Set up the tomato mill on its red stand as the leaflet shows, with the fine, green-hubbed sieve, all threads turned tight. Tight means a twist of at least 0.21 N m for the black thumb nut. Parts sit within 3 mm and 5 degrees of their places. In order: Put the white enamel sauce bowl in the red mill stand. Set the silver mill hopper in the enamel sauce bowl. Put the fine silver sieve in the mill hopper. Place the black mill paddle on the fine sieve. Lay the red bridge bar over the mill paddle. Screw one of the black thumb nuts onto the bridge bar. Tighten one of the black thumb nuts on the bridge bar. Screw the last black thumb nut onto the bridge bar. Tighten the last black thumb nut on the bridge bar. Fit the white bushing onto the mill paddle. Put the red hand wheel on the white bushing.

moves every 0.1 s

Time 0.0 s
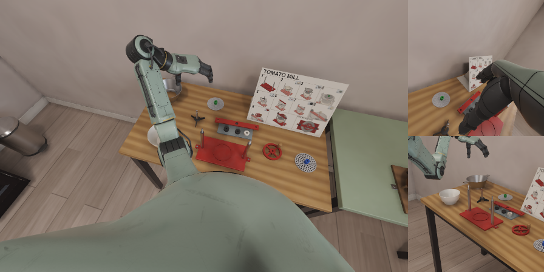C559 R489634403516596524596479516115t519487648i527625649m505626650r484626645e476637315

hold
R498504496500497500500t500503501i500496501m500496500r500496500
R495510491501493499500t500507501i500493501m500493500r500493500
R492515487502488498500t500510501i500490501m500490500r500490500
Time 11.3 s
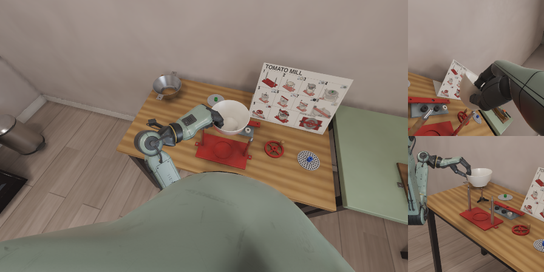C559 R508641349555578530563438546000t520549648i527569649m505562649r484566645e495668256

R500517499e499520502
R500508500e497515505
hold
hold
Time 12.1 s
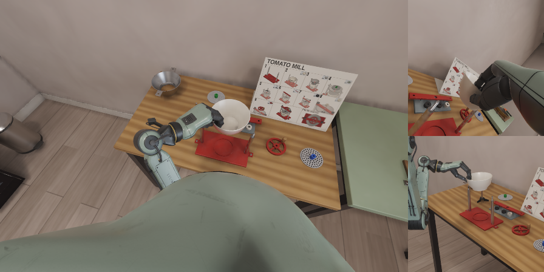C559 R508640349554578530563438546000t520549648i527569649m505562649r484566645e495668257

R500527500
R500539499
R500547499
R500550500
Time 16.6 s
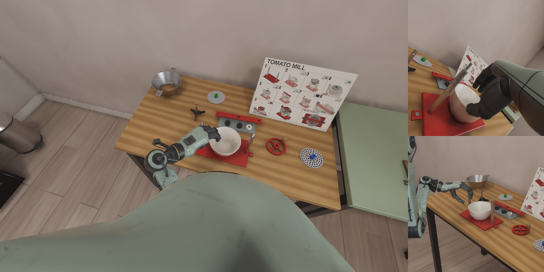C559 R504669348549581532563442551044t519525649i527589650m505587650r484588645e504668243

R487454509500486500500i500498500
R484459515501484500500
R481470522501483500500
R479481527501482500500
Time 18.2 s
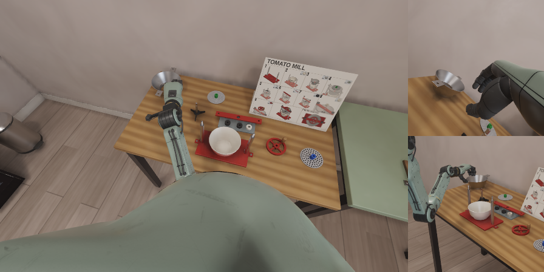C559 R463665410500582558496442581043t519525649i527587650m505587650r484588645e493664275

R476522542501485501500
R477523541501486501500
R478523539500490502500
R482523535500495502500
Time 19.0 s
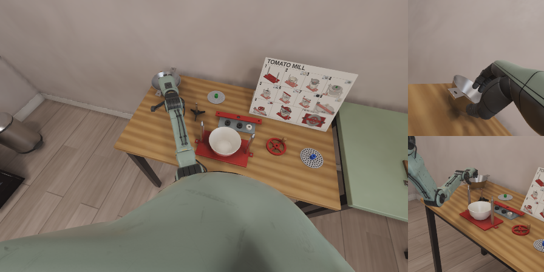C559 R448680436485581557479441578043t519525649i527587650m505587650r484588645e489654297

hold
hold
hold
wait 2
R500501500
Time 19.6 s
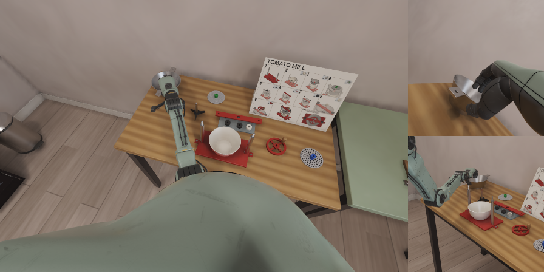C559 R448681436485581557479441578043t519525649i527587650m505588650r484588645e489654297

hold
hold
R499507504t500502500i500498500
R498515508500499500500t500506500i500495500m500496500r500497500
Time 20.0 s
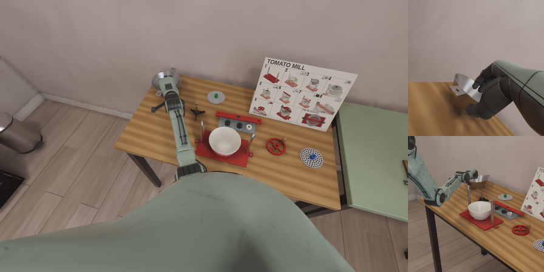C559 R448683437485581557479442578042t519526649i527586650m505587650r484588645e489653298

R497518510t500506500i500494500m500495500r500496500
R497518510t500506500i500494500
R497516508t500506500i500494500m500495500r500496500
R498514506t500505500i500494500m500495500r500496500
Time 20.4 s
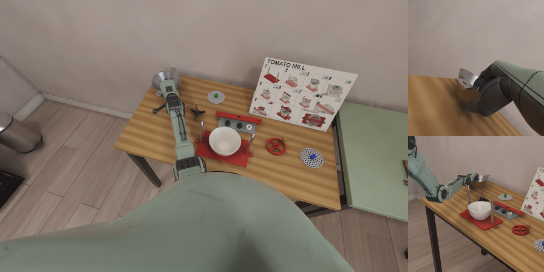C559 R447690440485581556478442578029t519532649i527579650m505582650r484584645e487650303

R499508503t500505500i500494500m500495500r500496500
Rt500505500i500494500m500495500r500496500
Rt500505500i500494500m500495500r500496500
Rt500506499i500494499m500495500r500496500
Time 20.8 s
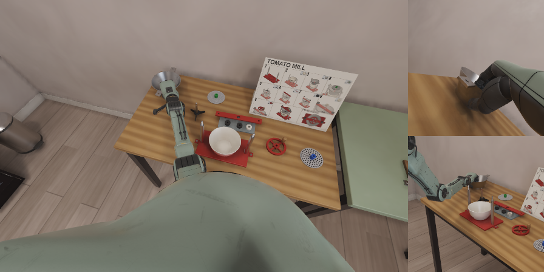C559 R446692441485581557478441578014t519539649i527571650m505575650r484578645e487649305

Rt500506499i500493499m500495500r500496500
Rt500505500i500494500m500495500r500496500
Rm500495500r500496500
Rt500498500i500501500m500495500r500496500
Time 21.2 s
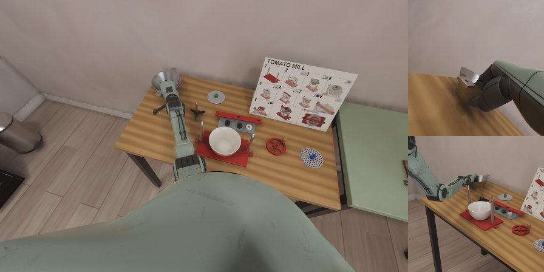C559 R446692441485581557478441578005t520543649i527566651m505569650r484573645e487649305

Rm500495500r500496500
Rm500495500r500496500
Rt500504499i500496499m500500499r500495500
Rt501513496i500491497m500499498r500493500
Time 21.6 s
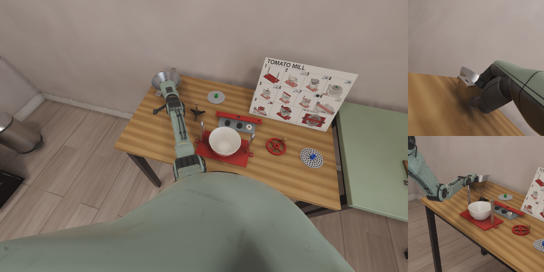C559 R446692441485581557478441578003t520543648i527567650m505565649r484568645e487649305

Rt502521493i499487495m500497497r500493500
R500499500t502522492i499487495m500496498r500497499
R500492500501500501500r500495498
R501483500503500501500r501494498
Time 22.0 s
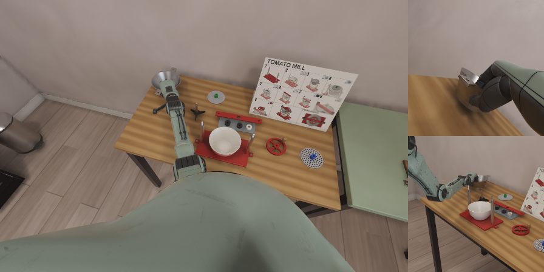C559 R446690441484580557479441577000t520546648i526566650m505564648r483566646e487649304

R501475499505500501500i500487495r501495498
R501470499506500502500i500486495r501495498
R500466499507500502500i500485494
R500467499507500502500
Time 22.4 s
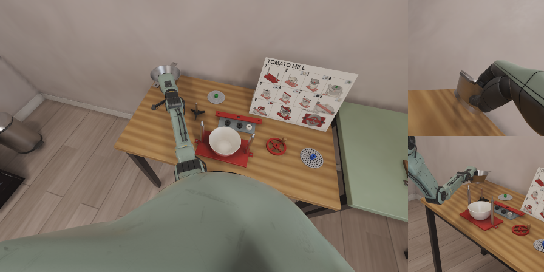C559 R446677441483575564480434572000t520546648i527567650m505564648r484565646e488651301

R500473499505500502500
R500480499503500501500
R500489500
R500496500
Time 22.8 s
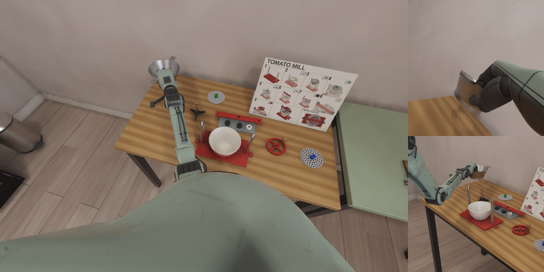C559 R446670441482573566481431570000t520546648i527567650m505564648r484565646e488652300

R500499500502500500500
hold
Rt500519493
hold
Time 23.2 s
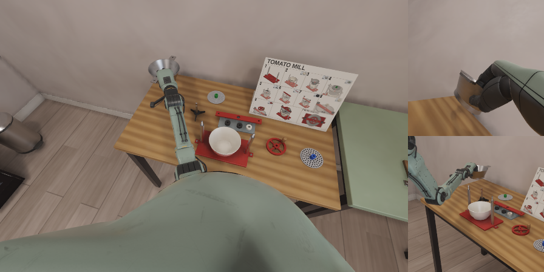C559 R446670441482572567481431569000t520546648i527567650m505564648r484565646e488652300

hold
R501498499
R501497499
hold
hold
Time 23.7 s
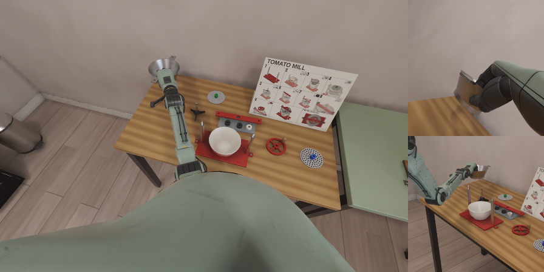C559 R447670441482572567481431569000t520546648i527567650m505564648r484565646e488652300

hold
R507495489501503500500
R515491477501507500500
R520488468501510500500
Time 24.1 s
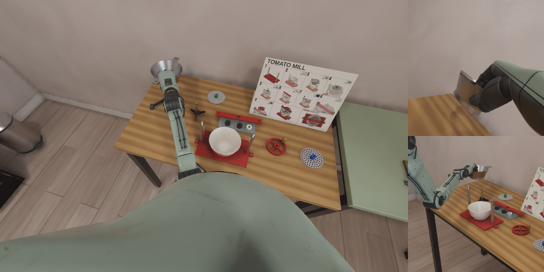C559 R451667434487572568486430570000t520546648i527566650m505564648r484565646e489655294

R522486464501511500500
R524486462500513499500
R526485460500516499500t499519493r500494497
R527484459501518499500
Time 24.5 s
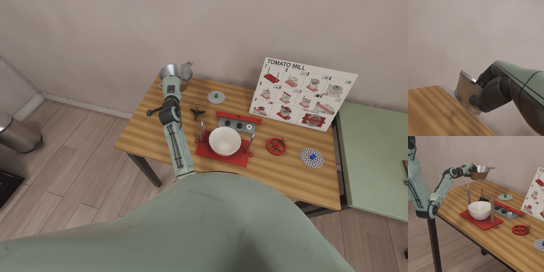C559 R463661417502572569501431572000t520546648i527567650m505563648r484565646e492663278

R526484460501519499500
R525484461501519499500
R524485463500519499500
R524486464500519498500
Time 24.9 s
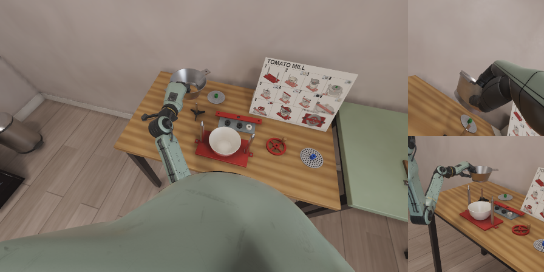C559 R474655400521572566520430569000t520546648i527567650m505563648r483564645e493666267

R523487465500518498500
R523487465500518498500
R523486465500519498500
R522488466500519499500
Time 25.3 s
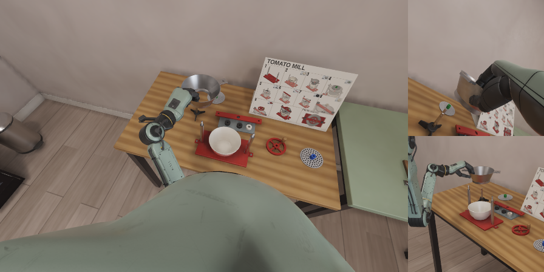C559 R485649384539571558537430560000t520546648i527567650m505563648r483564645e493667263

R521489467500519499500
R521490469499519498500
R520492471499519498500
R519495472500519498500
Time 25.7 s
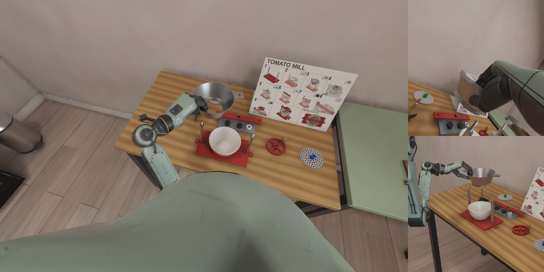C559 R495645370554571545552429548000t520546648i527567650m505563648r483564645e492667262

R518498473500519498500
R518502474499518499500
R519507473499517499500
R517517476499516498500
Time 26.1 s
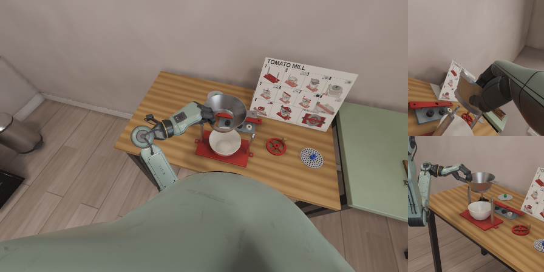C559 R504647357565570530562429533000t520546648i527567650m505563648r483564645e491667262

R513527481499514498500
R508529489499510499500
R503525496
R500515499500502499500t498519493i499485494
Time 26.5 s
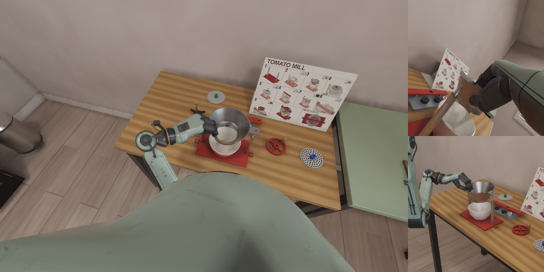C559 R507659353568570521565428526000t520546648i527567650m505563648r483564645e493667260

hold
hold
R499503500498499500500
R498507500497499499500
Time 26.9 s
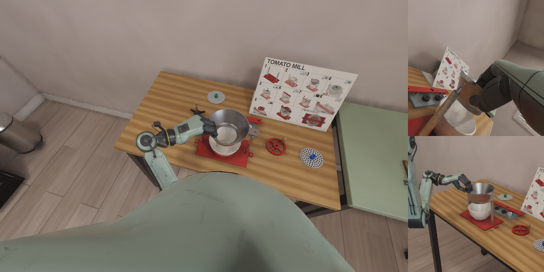C559 R506660353569570520565429527000t520546648i526567650m505563648r483564645e493667260

R499505499
hold
hold
hold
hold
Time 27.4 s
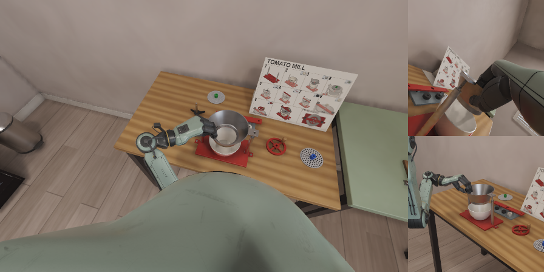C559 R506661353569570520564429527000t520546648i526567650m505563648r483564645e493667259

R500499500500499499500
hold
hold
hold
R500500501500499500500
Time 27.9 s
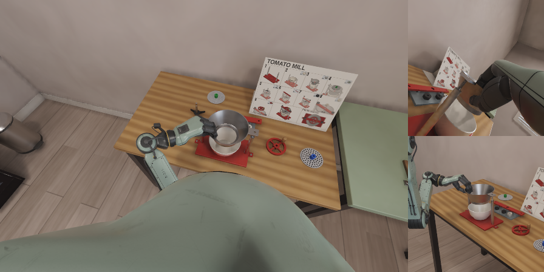C559 R506661353569570520564428528000t520546648i526567650m505563648r483564645e493667259

hold
hold
hold
R499501499t497518493m500498500r501494497
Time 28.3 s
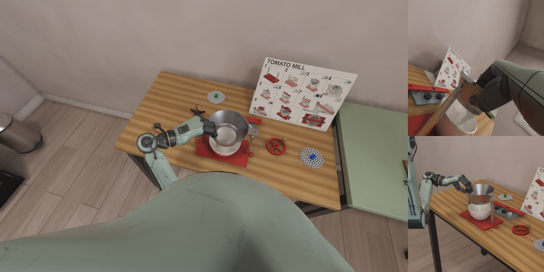C559 R506661353568570521564429529000t520546648i526567650m505563648r483564645e494667259

R499503500500501499500
R500505500
R500506500
R500508499
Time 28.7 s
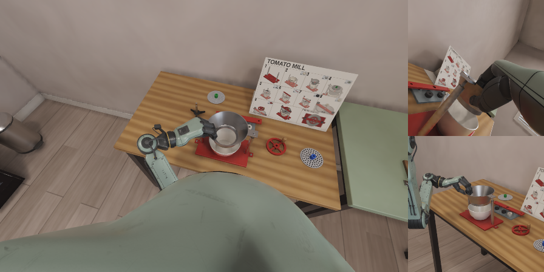C559 R506664353569570520564429528000t519546648i526567650m505563649r483564645e494667259

R500510499
R500511500
R500509500
R500505500
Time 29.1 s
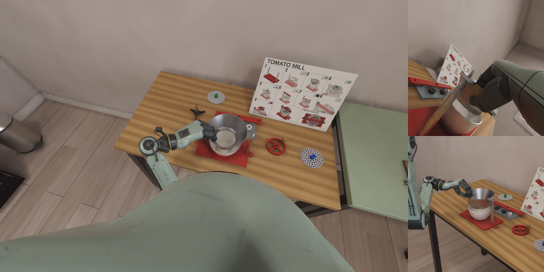C559 R506668353569570520564429528000t519546648i526567650m505563649r483564645e494668258

hold
hold
R500500500500500500500t498509497i500492497m500499499r501497499
R500499500t500501500i500499500m500499500r500500501
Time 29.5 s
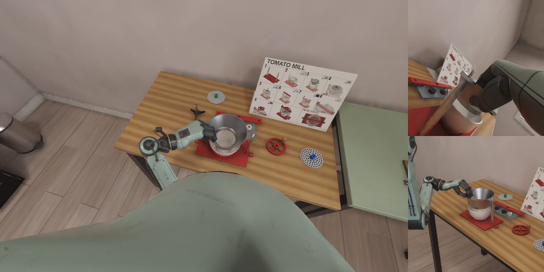C559 R506669353568570520564429528001t519545648i526567650m505563649r484564645e494668258

Rt500499500i500501500m500501500r500501500
R500499500m500501500
R500499500t500499500i500501500m500502500r500501499
Rm500502500r500502500
Rt500496499i500505499m500505500r500505500
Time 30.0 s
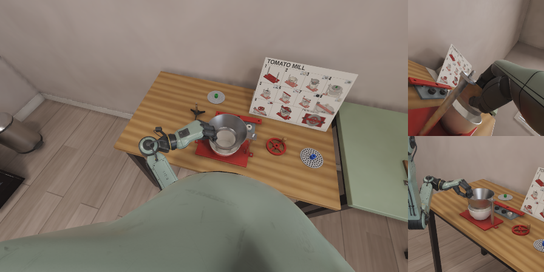C559 R506668353569570520564429528005t520543648i526569651m505565649r483566645e494668258

Rt499490499i500509499m500511500r500509500
Rt499486500i500511500m500513501r500513500
Rt500491501i501507500m500510501
Rt500500501i501501500m500503501r500504500
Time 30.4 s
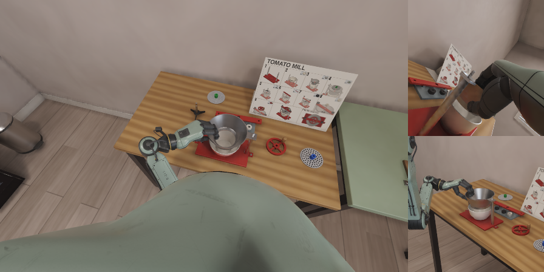C559 R506668353569570520564429528029t519531648i527580650m505579650r483579645e494668258

R497493499t501500501i501502500m500503500r500503500
R492483497t500497500i500505500m500506500r500506500
R489476496t500492500i500509500m500509500r500509500
R488473495t500491500i500509500m500509500r500509500
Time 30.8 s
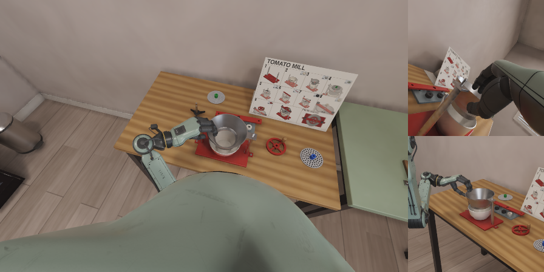C559 R503660352569570521564429528039t519527649i527586650m505586650r483586645e493667259

R489469498499497501500m500506500
R490464502497493502500
R492465510496490502500
R494471521495488503500
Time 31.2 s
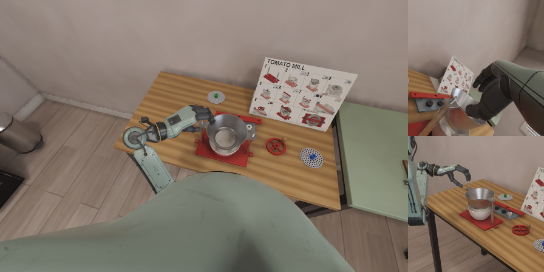C559 R498645355564573525562432539048t519523649i527590650m505590650r483590645e489666263

R495481530494486503500
R497492537494484504500
R498501542494484504500
R500506546495484504500
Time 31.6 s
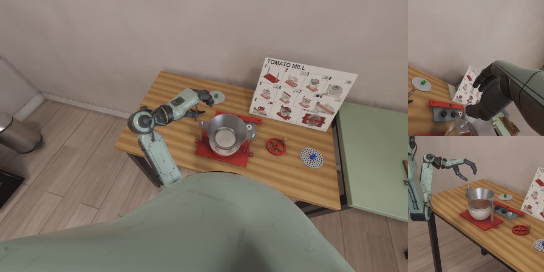C559 R496643372553580530555441560048t519523649i527590650m505590650r483590645e487664271

R502511547495483504500
R504513548494483505500
R506512547495484505500
R509512546495484505500
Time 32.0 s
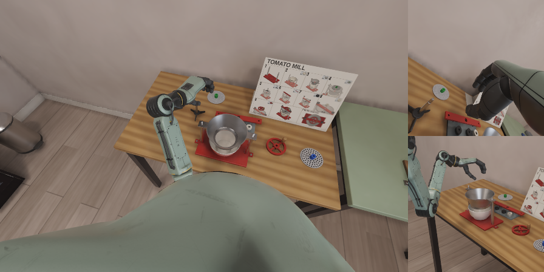C559 R498648393539586533542451577048t519522649i527590650m505590650r483590645e489662280

R512513545495483505500
R514513544495483505500
R517512544495484505500
R520512544494484505500
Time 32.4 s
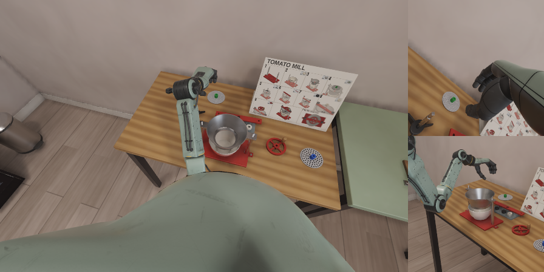C559 R504653413525591532524462589048t519522649i527590650m505590650r483590645e495658292

R522514543494483505500
R523516542495484505500
R523520539495485505500
R521525535494484505500
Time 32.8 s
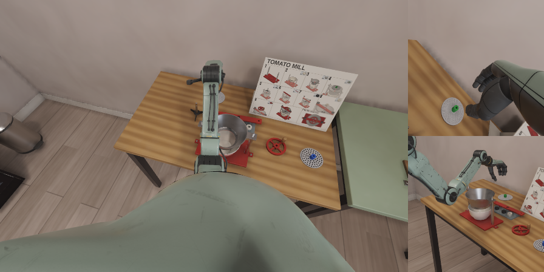C559 R512660429513595528505471595048t519522649i527590650m505590650r483590645e504649306

R517529529495485505500
R513532522496487504500
R511534517496489504500
R508536512496490504500
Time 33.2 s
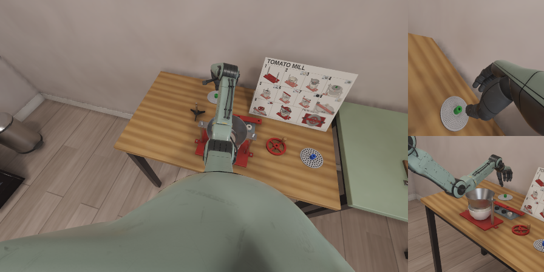C559 R518675441501598521485479597048t519522649i527590650m505590650r483590645e513641315

R506539508496490503500
R504538505497492503500
R502532502498495502500
R501522500499498501500
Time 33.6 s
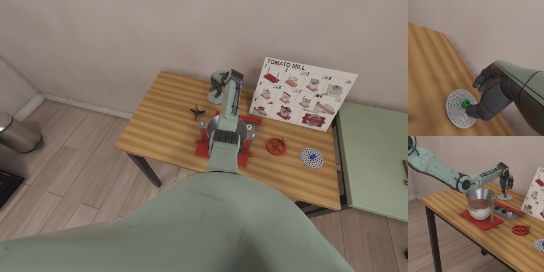C559 R520689443496599517475483595048t519522649i527590650m505590650r483590645e517634321

R500510499
hold
hold
hold
hold
